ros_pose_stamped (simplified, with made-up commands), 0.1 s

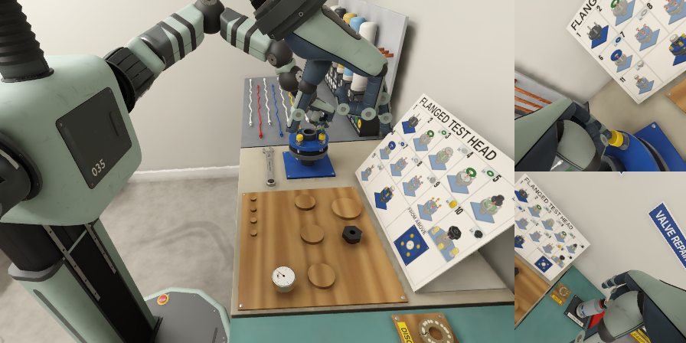R 508 -105 427, -1 0 -100, 100 1 -1, 61, tips 13 -11 103, 13 89 104, 5 37 62, -9 34 56. L 541 411 141, 2 0 -100, -92 -39 -2, 0, tips 17 -37 68, 15 -40 104, 5 -37 63, -8 -34 55. Base. Camera 464 -390 573, -14 79 -59, 99 13 -6
right_pose: {position: {x: 0.5080, y: -0.1054, z: 0.4268}, orientation: {x: -0.705, y: -0.709, z: 0.003, w: 0.001}}
right_gripper: {position: 0.0607}
right_thumb: {thumb_x: 0.0127, thumb_y: -0.0106, thumb_z: 0.1032}
right_index: {index_x: 0.0127, index_y: 0.0889, index_z: 0.1037}
right_middle: {middle_x: 0.0051, middle_y: 0.0366, middle_z: 0.0623}
right_ring: {ring_x: -0.0086, ring_y: 0.0339, ring_z: 0.0556}
left_pose: {position: {x: 0.5414, y: 0.4111, z: 0.1408}, orientation: {x: -0.833, y: 0.553, z: -0.010, w: 0.006}}
left_gripper: {position: 0.0000}
left_thumb: {thumb_x: 0.0173, thumb_y: -0.0373, thumb_z: 0.0677}
left_index: {index_x: 0.0147, index_y: -0.0397, index_z: 0.1041}
left_middle: {middle_x: 0.0051, middle_y: -0.0368, middle_z: 0.0626}
left_ring: {ring_x: -0.0084, ring_y: -0.0336, ring_z: 0.0555}
base: {forward: 0.0000, left: 0.0000, turn_left: 0.000}

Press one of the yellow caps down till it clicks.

right_pose: {position: {x: 0.5085, y: -0.1047, z: 0.4268}, orientation: {x: -0.705, y: -0.709, z: 0.004, w: 0.002}}
right_gripper: {position: 0.0606}
right_thumb: {thumb_x: 0.0127, thumb_y: -0.0106, thumb_z: 0.1033}
right_index: {index_x: 0.0128, index_y: 0.0880, index_z: 0.1042}
right_middle: {middle_x: 0.0050, middle_y: 0.0367, middle_z: 0.0623}
right_ring: {ring_x: -0.0083, ring_y: 0.0336, ring_z: 0.0559}
left_pose: {position: {x: 0.5350, y: 0.4121, z: 0.1280}, orientation: {x: -0.833, y: 0.553, z: -0.002, w: 0.001}}
left_thumb: {thumb_x: 0.0180, thumb_y: -0.0372, thumb_z: 0.0679}
left_index: {index_x: 0.0142, index_y: -0.0406, index_z: 0.1050}
left_middle: {middle_x: 0.0051, middle_y: -0.0368, middle_z: 0.0622}
left_ring: {ring_x: -0.0085, ring_y: -0.0335, ring_z: 0.0557}
